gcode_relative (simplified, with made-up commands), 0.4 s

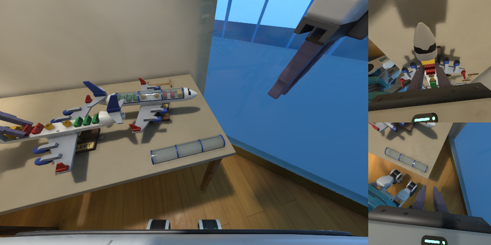R 402 -232 304, 8 5 -100, 51 -86 0, 23. L 420 572 131, 14 -57 -81, 97 25 0, 35. Base. Head 0 49. Camera 148 0 475, 66 0 -75, 0 -100 0

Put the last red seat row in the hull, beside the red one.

T2 G91 G1 X0.0 Y-0.2 Z2.0 A0.0 B0.0 C0.0 S45.4
